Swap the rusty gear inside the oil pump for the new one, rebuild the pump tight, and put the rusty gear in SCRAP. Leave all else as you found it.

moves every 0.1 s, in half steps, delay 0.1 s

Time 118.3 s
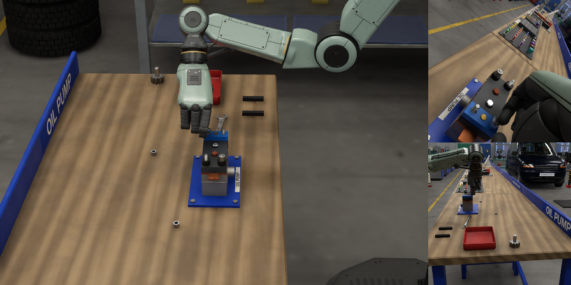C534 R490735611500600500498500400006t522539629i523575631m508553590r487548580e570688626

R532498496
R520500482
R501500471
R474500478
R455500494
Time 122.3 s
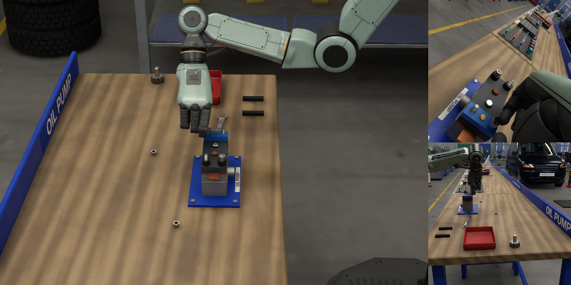C534 R490735611500600500498500400005t521540628i523576631m508553590r487548580e570688626

R533500499
R520502500
hold
hold
hold
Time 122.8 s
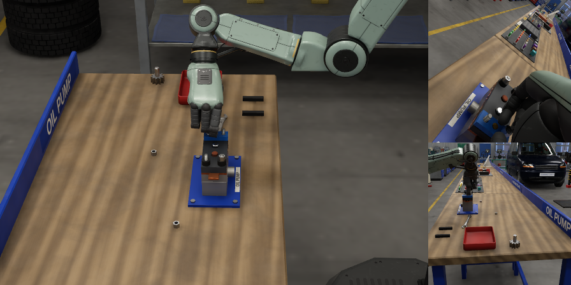C534 R495735611500600500499500400004t522540628i524574631m508553589r487548580e574690626

R498498482
R493498468
R475500477
R456500496t499500500
R461500514
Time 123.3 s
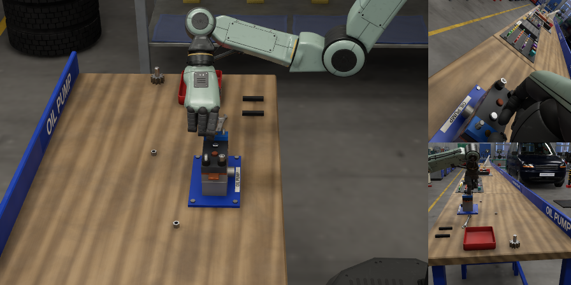C534 R491734608500600500498500400009t527535630i524573631m508553589r487548580e570688625

R480502525t494505498
R508502523
R526498512t500501500
R533498502
R532500496
